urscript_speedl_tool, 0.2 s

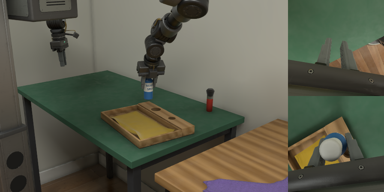R 16 420 1413, -11 90 42, 97 0 25, 38. L -407 375 1655, 9 100 -1, -9 0 -100, 20. Base. Camera 553, 0 32 95, 100 1 0

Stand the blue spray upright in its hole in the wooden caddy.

speedl(in_tool([-0.132, 0.065, -0.007, 0.00, 0.00, 0.00]), a=5) # right
rq_move(181) # right
speedl(in_tool([0.000, 0.000, 0.000, 0.00, 0.00, 0.00]), a=5) # left
rq_move(209) # left
set_base([0.000, 0.000, 0.00])
